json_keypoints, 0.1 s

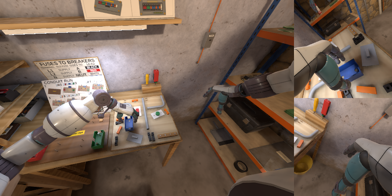R 500 -481 1064, 0 0 -100, 100 0 0, 119, tips 21 -14 152, 30 130 154, 6 130 155. L 532 67 929, 0 0 -100, -2 100 0, 70, tips 21 -13 153, 33 -103 155, 9 -103 154. Base. Head -8 45. Camera 141 -11 1526, 70 -10 -71, -14 -99 0
{"right": {"points": [500.4, -481.0, 1183.7, 431.0, -480.9, 1063.7, 570.0, -480.9, 1063.7], "thumb": [21.3, -13.5, 151.9], "index": [30.0, 129.6, 153.6], "middle": [5.7, 130.2, 154.5]}, "left": {"points": [531.7, 66.9, 1049.4, 530.5, 112.2, 929.6, 532.7, 22.6, 929.2], "thumb": [21.4, -13.2, 153.5], "index": [33.5, -103.2, 154.7], "middle": [9.1, -103.2, 154.2]}, "base": [0.0, 0.0, 0.000], "head": [-0.136, 0.784]}

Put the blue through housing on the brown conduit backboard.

{"right": {"points": [500.4, -480.7, 1184.0, 431.0, -480.6, 1064.0, 570.0, -480.6, 1064.0]}, "left": {"points": [531.5, 66.9, 1029.4, 530.6, 112.4, 909.6, 532.7, 22.4, 909.2], "thumb": [21.8, -12.5, 153.3], "index": [33.3, -103.3, 154.8]}, "base": [-0.1, 0.2, 0.000]}
